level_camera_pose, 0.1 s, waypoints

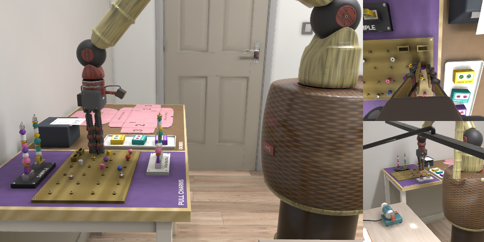R -254 342 917, 0 100 0, 0 0 100, 14. Base. Camera 368, 0 27 96, 100 -1 0
R437585479500600500500500600014 B500500500

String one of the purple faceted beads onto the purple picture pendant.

R438579479501600500500500600010
